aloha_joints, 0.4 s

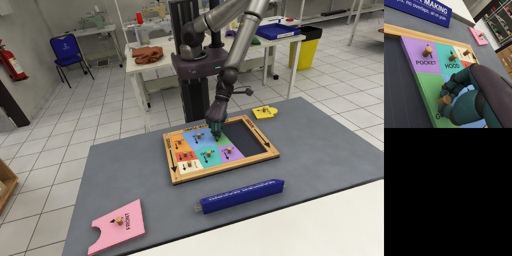R joints -56 63 -43 127 19 -10 59, 436 -10 879, 2 -8 -100, 73 -68 7, 8, tips 15 34 125, 24 58 125, 6 55 125, -10 42 57, -22 41 52. Torso joints 783. Base. Camera 1116 -211 1431, -80 11 -59, 22 97 -12
[-0.975, 1.104, -0.748, 2.219, 0.323, -0.175, 1.034, 0.09, 0.015, 0.034, 0.125, 0.024, 0.058, 0.125, 0.006, 0.055, 0.125, -0.010, 0.042, 0.057, -0.022, 0.041, 0.052, 0.783, 0.000, 0.000, 0.000]

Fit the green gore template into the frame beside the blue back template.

[-1.043, 0.921, -0.787, 2.315, 0.256, -0.219, 0.970, 0.25, 0.015, 0.026, 0.124, 0.024, 0.065, 0.125, 0.006, 0.066, 0.125, -0.010, 0.041, 0.061, -0.022, 0.040, 0.054, 0.783, 0.000, 0.000, 0.000]
